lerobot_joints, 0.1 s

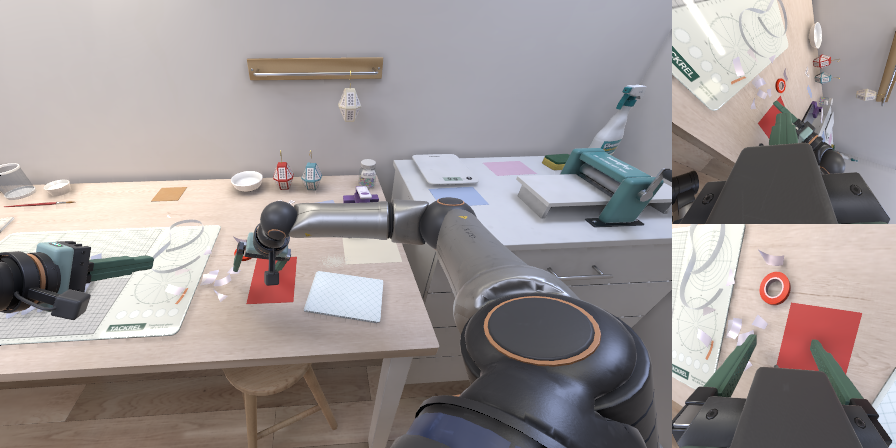R joints 61 56 -70 95 -124 62 -98, 564 -308 31, 50 3 -86, -56 -75 -35, 80. L joints 89 15 -91 72 107 -35 69, 575 -115 187, 29 -77 -58, 21 -54 82, 0. Torso joints 265. Camera 97 -65 539, 53 -60 -61, -75 -66 0
{"right_j1.pos": 60.9, "right_j2.pos": 56.3, "right_j3.pos": -70.0, "right_j4.pos": 95.1, "right_j5.pos": -124.4, "right_j6.pos": 62.1, "right_j7.pos": -97.5, "right_grip.pos": 100, "left_j1.pos": 89.2, "left_j2.pos": 14.9, "left_j3.pos": -91.4, "left_j4.pos": 72.2, "left_j5.pos": 106.9, "left_j6.pos": -35.2, "left_j7.pos": 69.1, "left_grip.pos": 0, "t1.pos": 264.7}

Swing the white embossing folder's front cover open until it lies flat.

{"right_j1.pos": 59.8, "right_j2.pos": 56.0, "right_j3.pos": -70.3, "right_j4.pos": 102.6, "right_j5.pos": -126.4, "right_j6.pos": 65.7, "right_j7.pos": -90.0, "right_grip.pos": 100, "left_j1.pos": 89.2, "left_j2.pos": 14.8, "left_j3.pos": -91.4, "left_j4.pos": 72.2, "left_j5.pos": 106.9, "left_j6.pos": -35.2, "left_j7.pos": 69.1, "left_grip.pos": 0, "t1.pos": 264.6}
